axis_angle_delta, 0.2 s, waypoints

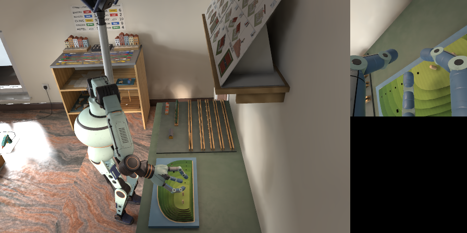R 617 -421 986, 79 32 -53, -39 -40 -83, 39, tips 0 -27 147, 24 14 147, -24 14 147. Base. Camera 879 -1192 1909, -27 77 -57, 95 30 -6

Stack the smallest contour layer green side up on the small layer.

position: -0.4 2.2 0.2; rotation: -0.58 -0.07 0.81 9.2; gripper: 2.8; thumb: 0.0 0.7 -0.3; index: -1.0 -0.6 -0.5; middle: 0.9 -0.5 -0.5
base: 0.0 0.0 0.0
